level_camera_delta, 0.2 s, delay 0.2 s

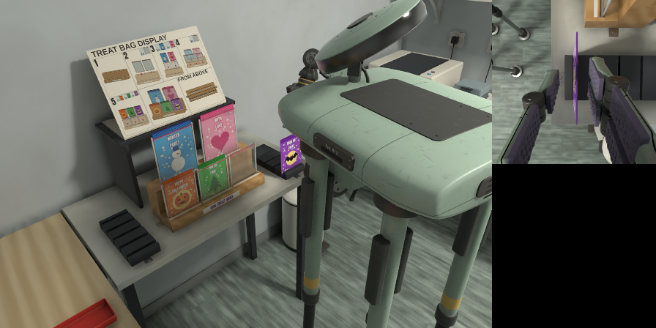R 135 653 1299, -33 90 -27, -64 0 77, 30. Base. Camera 862, -3 53 85, 100 6 0

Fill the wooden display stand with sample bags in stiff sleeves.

R500518500500500500500 B500500500
